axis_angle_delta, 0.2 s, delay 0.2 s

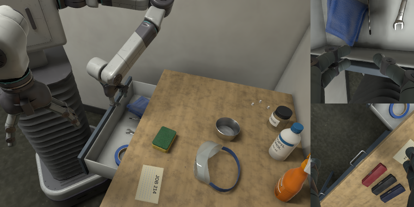R 565 30 460, 0 0 -100, 0 100 0, 126, tips 0 -75 146, 12 74 147, -12 74 147. L 252 320 166, -14 32 -94, 62 -71 -33, 34, tips 0 25 145, 12 -25 147, -12 -26 146. Camera 979 111 890, -62 34 -71, 46 89 2

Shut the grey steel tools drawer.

right position: -0.1 0.0 0.0
left position: 3.2 -9.4 0.2; rotation: -0.59 -0.79 0.17 10.3; gripper: 1.4; thumb: 0.0 -1.0 0.0; index: 0.0 1.1 0.0; middle: 0.0 1.1 0.0
